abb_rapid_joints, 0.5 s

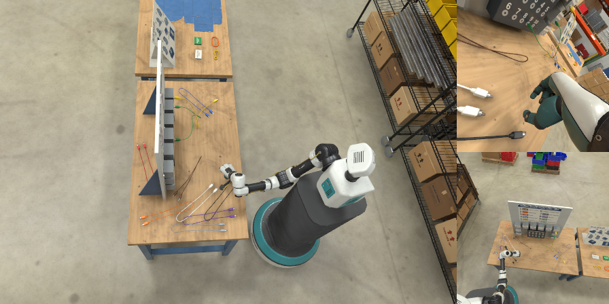R joints 28 0 77 -44 -92 65, 514 -350 84, -7 -16 -98, 29 -95 13, 16, tips 16 25 124, 15 69 125, 7 43 74, -10 40 66, -21 39 60. Torso joints 359. Base. Camera 949 357 1968, -24 -40 -88, -94 31 12
MoveAbsJ [27.7,-0.1,76.5,-44.4,-92.4,65.2], vmax, fine, tool0;
g_MoveTo 15.6;
Set_thumb [15.6,25.3,123.8];
Set_index [15.1,68.6,125.1];
Set_middle [6.5,43.2,74.1];
Set_ring [-9.5,40.3,65.9];
Set_little [-20.9,39.1,59.9];
Set_torso [359.5];
Set_base [0.0,0.0,0.0];

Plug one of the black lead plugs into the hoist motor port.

MoveAbsJ [27.7,0.0,76.5,-44.3,-92.4,65.2], vmax, fine, tool0;
g_MoveTo 15.3;
Set_thumb [15.6,25.4,123.8];
Set_index [14.9,68.2,125.1];
Set_middle [6.5,43.3,74.3];
Set_ring [-9.6,40.4,65.8];
Set_little [-20.6,39.1,60.0];
Set_base [-8.7,60.6,-1.8];
